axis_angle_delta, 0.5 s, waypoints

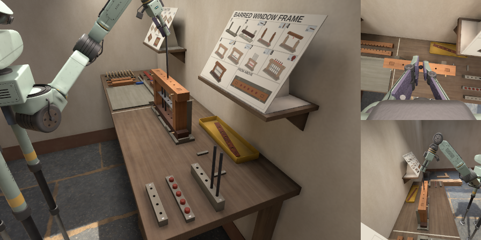R 801 184 501, 50 5 -87, 11 -99 0, 9. Base. Camera 444 -871 622, 33 81 -48, 93 -38 0

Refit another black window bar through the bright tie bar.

position: -0.1 0.8 -0.5; rotation: 0.68 -0.28 0.67 0.1; gripper: 0.0
base: 0.0 0.0 0.0
